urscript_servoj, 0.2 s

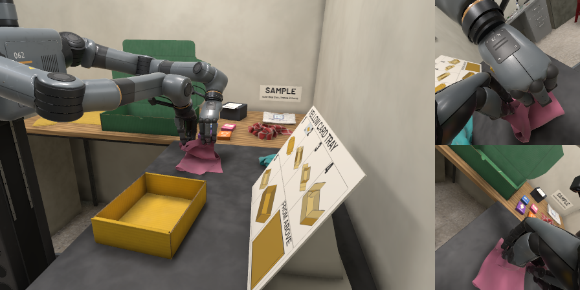R joints 72 23 -71 87 82 -58 -17, 530 145 85, 4 -11 -99, 0 99 -11, 0, tips 16 39 123, 24 54 125, 6 54 125, -13 48 121. L joints 55 52 -50 84 104 -70 -56, 610 146 94, 0 -1 -100, -2 100 -1, 0, tips 16 -37 125, 24 -53 126, 6 -52 126, -13 -47 121. Torso joints 635. Base. Camera 798 -814 444, -14 92 -35, 99 16 1
servoj([1.2525, 0.4087, -1.2382, 1.5183, 1.4243, -1.0158, -0.3042]) # right
rq_move(255) # right
set_thumb([0.016, 0.039, 0.123]) # right
set_index([0.024, 0.054, 0.125]) # right
set_middle([0.006, 0.054, 0.125]) # right
set_ring([-0.013, 0.048, 0.121]) # right
servoj([0.9666, 0.9070, -0.8720, 1.4694, 1.8119, -1.2280, -0.9725]) # left
rq_move(255) # left
set_thumb([0.016, -0.037, 0.125]) # left
set_index([0.024, -0.053, 0.126]) # left
set_middle([0.006, -0.052, 0.126]) # left
set_ring([-0.013, -0.047, 0.121]) # left
set_torso([0.635])
set_base([0.000, 0.000, 0.0000])

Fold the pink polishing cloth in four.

servoj([1.2512, 0.4319, -1.2560, 1.5443, 1.4204, -0.9844, -0.2833]) # right
set_thumb([0.018, 0.048, 0.120]) # right
set_index([0.023, 0.047, 0.122]) # right
set_middle([0.006, 0.051, 0.123]) # right
servoj([0.9822, 0.8874, -0.8932, 1.4694, 1.7899, -1.2377, -0.9683]) # left
set_thumb([0.018, -0.055, 0.119]) # left
set_index([0.023, -0.042, 0.122]) # left
set_middle([0.006, -0.045, 0.123]) # left
set_base([0.000, 0.000, -0.0006])
